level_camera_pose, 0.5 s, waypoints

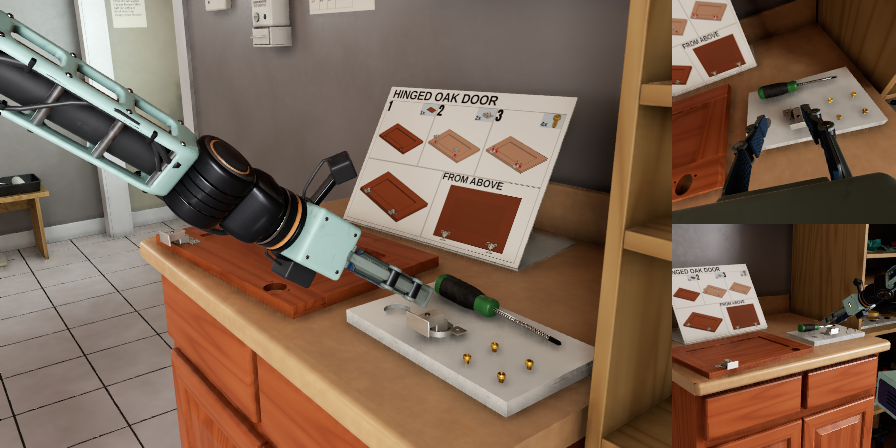R 65 291 704, 67 57 47, 57 0 -82, 60. Base. Camera 378, -1 29 96, 100 3 0
R516573426567557547557500418060 B500500500

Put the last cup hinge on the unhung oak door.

R520574422567558546557500418060
